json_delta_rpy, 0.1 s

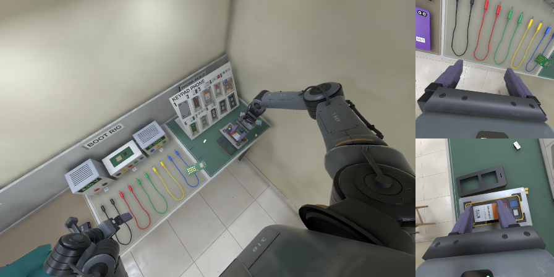R 402 -429 42, -1 58 -81, 100 1 0, 53. L 370 269 227, 12 -10 -99, 9 -99 11, 94. Base. Head -40 66. Camera 206 -38 891, 31 -26 -91, -64 -77 0

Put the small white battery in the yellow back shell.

{"right": {"position": {"x": 0.1, "y": -0.3, "z": -2.2}, "grip": 0.53}}
